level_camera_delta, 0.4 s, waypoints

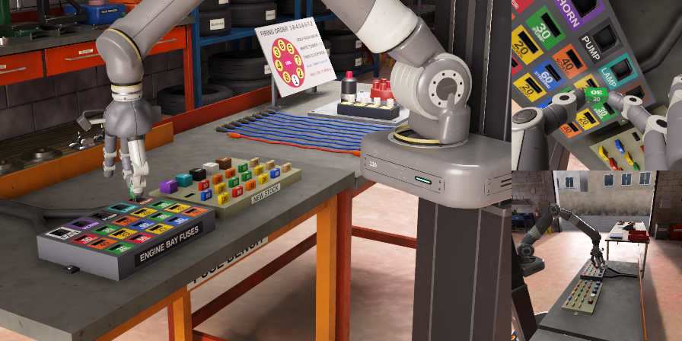R -254 481 1514, 1 100 2, -39 -1 92, 25, tips 0 -26 176, 30 103 173, 0 23 178, -30 100 175. Base. Camera 563, 0 29 96, 100 2 0

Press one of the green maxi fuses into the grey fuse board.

R494500377502553499485t500509497i500505496m500485495r500500500 B500500500
